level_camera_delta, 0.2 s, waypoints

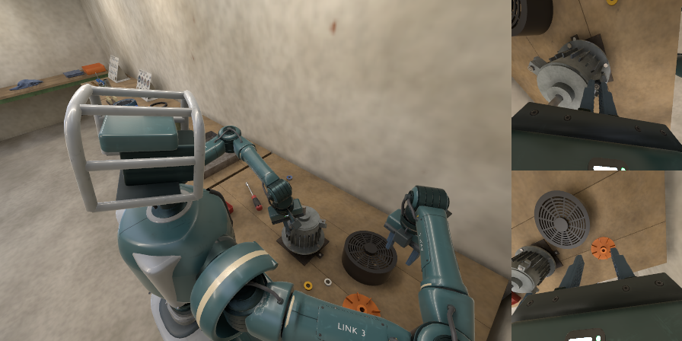R 347 616 372, 0 100 1, 51 1 -86, 50. L 60 697 550, 16 98 12, -98 18 -12, 10. Base. Camera 869, -6 61 79, 100 10 0

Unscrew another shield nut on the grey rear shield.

R500500500 L500499500514584510510 B500500500
